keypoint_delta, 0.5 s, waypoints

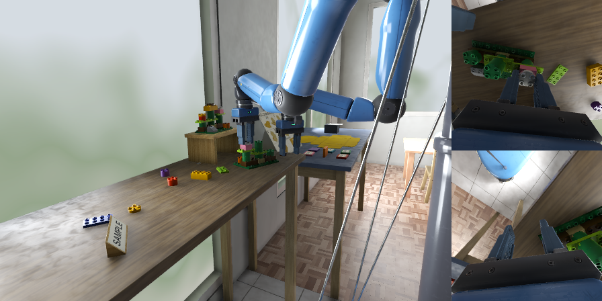R 237 236 1034, -1 100 0, -96 0 -28, 50. L 69 184 1015, 0 100 0, -81 0 -58, 30. Base. Camera 1198, -1 21 98, 100 4 0

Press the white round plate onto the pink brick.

R500500500 L500499501484501487516501510 B500500500
